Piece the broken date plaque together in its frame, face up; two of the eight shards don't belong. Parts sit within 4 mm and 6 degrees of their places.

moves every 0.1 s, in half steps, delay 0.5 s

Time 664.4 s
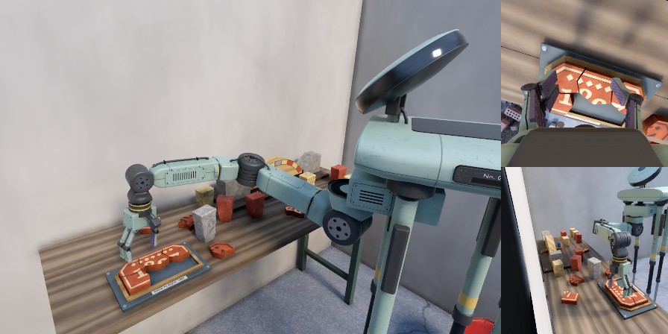C521 R413648448488599498553508584090e502596488

R477512608511462517500
R482518590510470515500
R489518560508480511500
R493518535506488506500
hold
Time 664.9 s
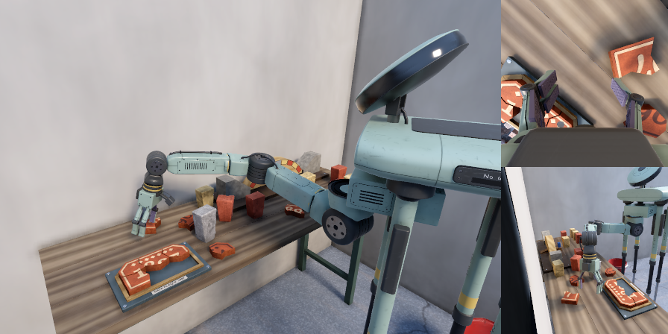C521 R407648482474596496512508599090e511600500

R499504502
R500500500500500500500
hold
hold
hold
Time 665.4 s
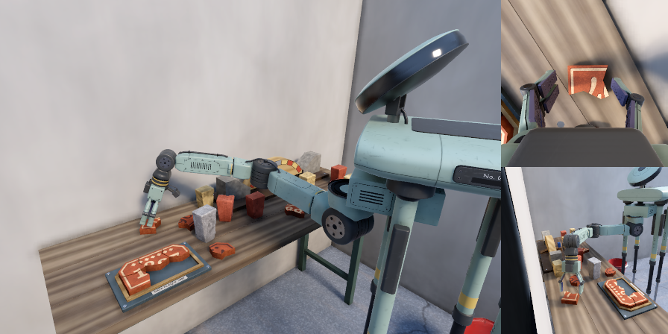C521 R402652502465593495487501599090e514606503

hold
R500508500
R500518500500502500500e505504503
R500526500e501508503
R500526500500500500493e505508503
R498522499
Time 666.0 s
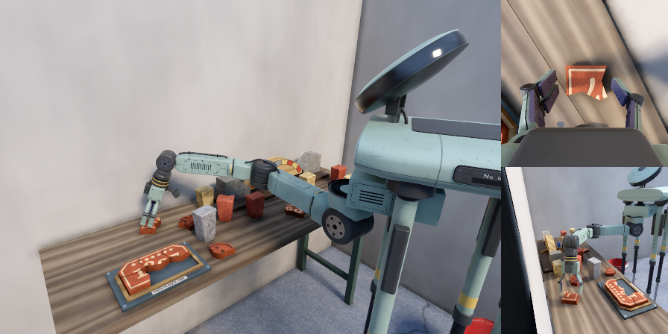C521 R402653503465593495486500599090e513607503

R500512500
hold
R500502500
hold
R500500500500500500481
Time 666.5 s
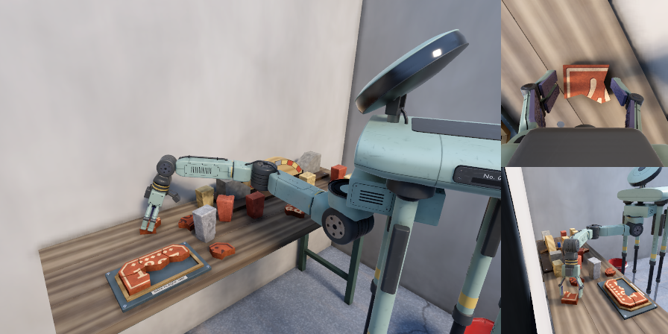C521 R402658503465593495487500599087e514608503

hold
R500500500
hold
hold
hold
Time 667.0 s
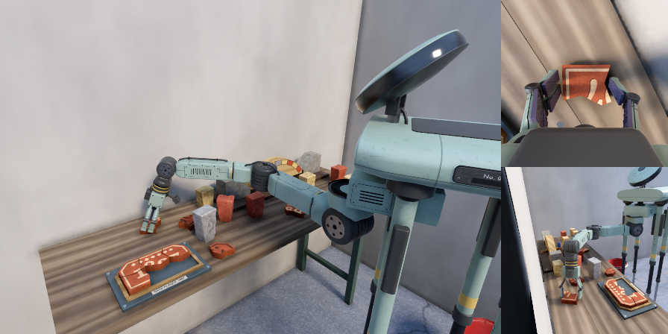C521 R402659503465593495487500599083e514609503

hold
hold
hold
hold
R504492493500494500500
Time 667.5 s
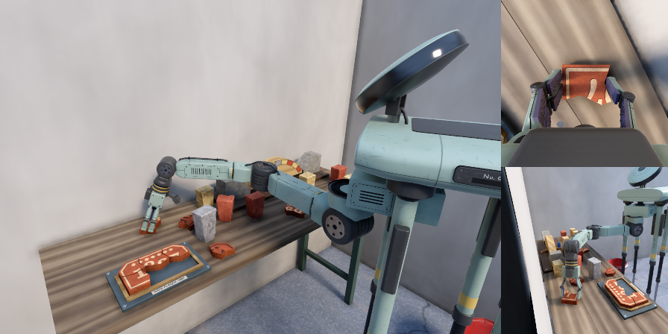C521 R402659503464593495487500599074e514609503

R511484483500486500500
R524472468500468500500
R536468454500450500500
R549470438500434500500e528498520
R557472424498422499500e524500515
R561474419498416499500e513502509
R562476418498414499500e507504504
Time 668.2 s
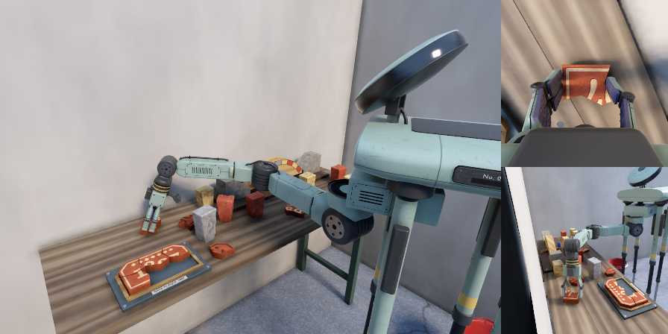C521 R404657500465593493479500598074e515608504

R564478418500414500500e500504500
R564482418500414500500e488506493
R564484418498412499500e485502490
R564486418499414497500e481502485
R565488417501412498500e476502481
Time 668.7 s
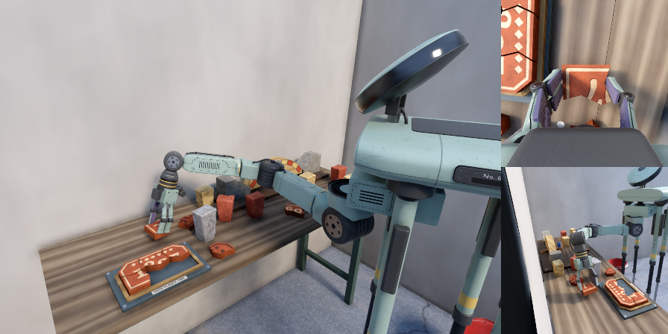C521 R418650482477593473423500564074e520608508

R563494420501416498500e475502480
R554498433498426499500e478496482
R544502444498438499500e482478483
R531510460498456499500e488484489
R519510476500476500500
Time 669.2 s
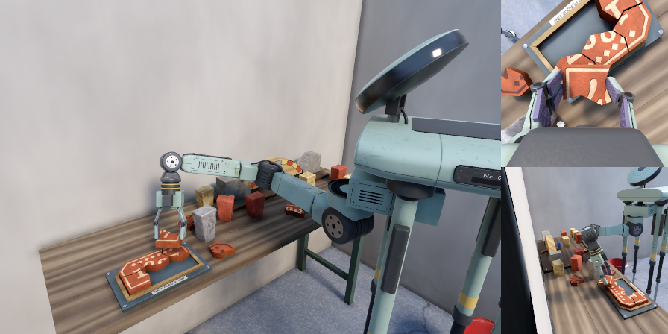C521 R435646460503593465400500490074e518609507

R509508491500490500500
hold
hold
hold
R500506500
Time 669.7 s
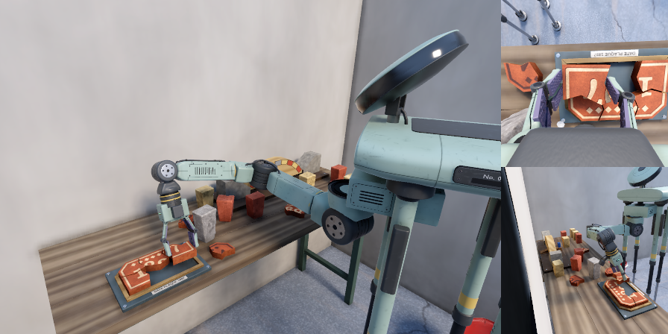C521 R447647445521593471421500439074e513607503

R501514498
R501518498
R500520500
R496520503
R496518503
R497516501
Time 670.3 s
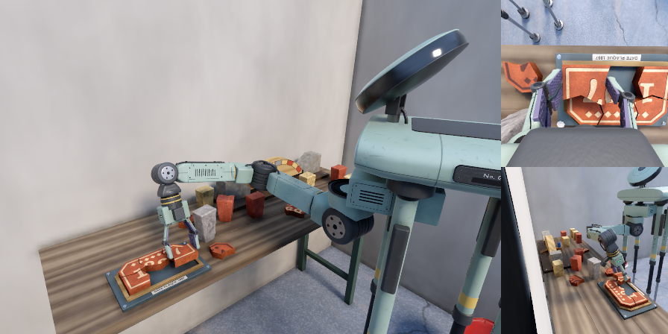C521 R448648445522593472422500437074e513608503

R500512500
R502508501
R504504500
Re502496505
hold
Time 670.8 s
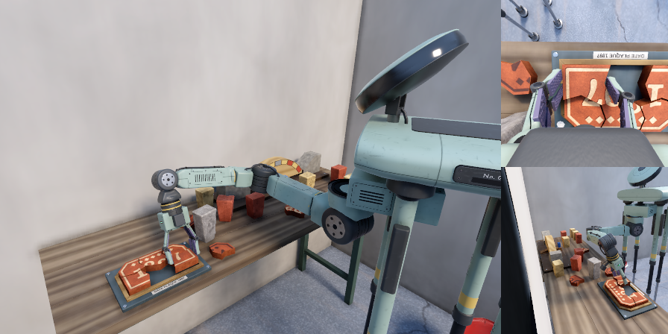C521 R447653445522593472422500437074e513611503

hold
hold
R500500500500502500510
R500500500500502500509
hold
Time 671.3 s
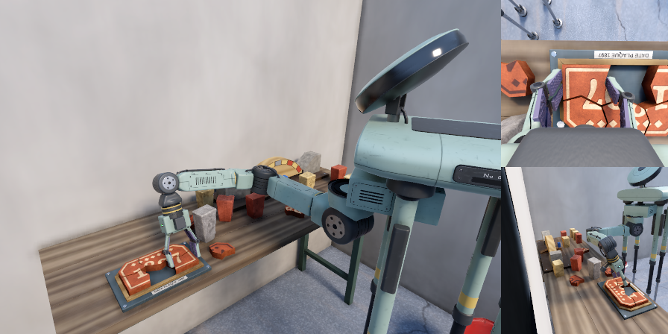C521 R448656445522593472422500437074e513612503

hold
R500498500
R500484500
R504470505
R520464518502504501500
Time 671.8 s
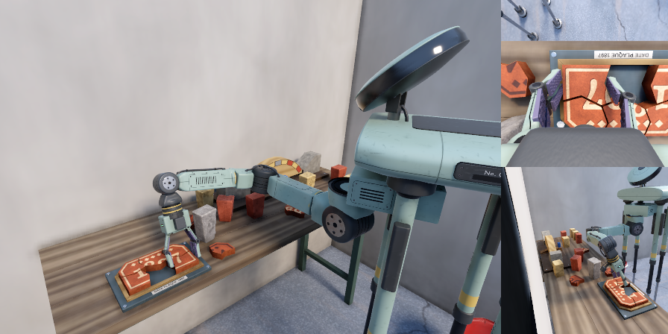C521 R448656445522593472422500438078e514612503

R542462536504508500515e546478533
R567466561509516500500e576460549
R589472579512520499500e605444558
R600480589512522499500e626452558
R605486592512524499500e626474549
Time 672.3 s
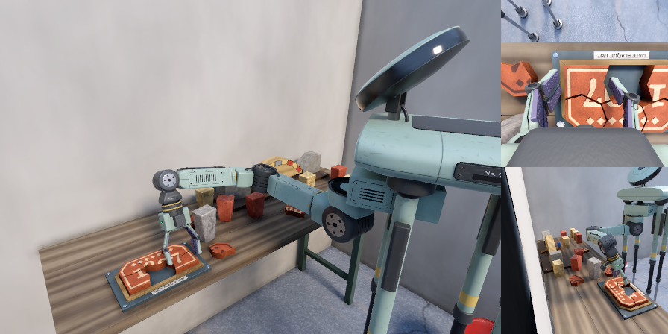C521 R448653445522593472422500438083e514611503

R603492591512524499500e629488539
R603494591512524499500e628488527
R604498594512524499500e641476516
R603500591512524499500e640460500
R605502592512524499500e642468489
